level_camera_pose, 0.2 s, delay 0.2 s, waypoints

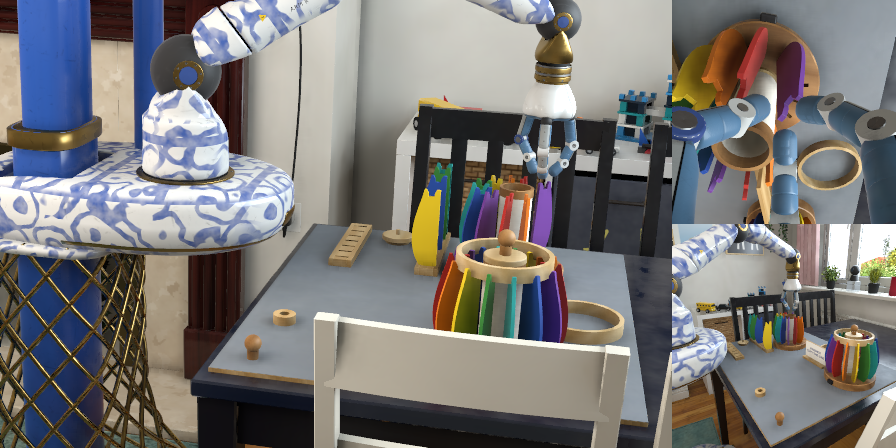R 372 446 1818, 0 100 1, 70 1 -71, 20, tips 0 -19 146, 15 9 146, -15 9 146. Base. Camera 640, 1 29 96, 100 -4 0
R593611704500600501570501429020t500500500i500500500m500500500 B500500500

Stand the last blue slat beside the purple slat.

R576608710500600501600500503021t500501500i500500499m499500501
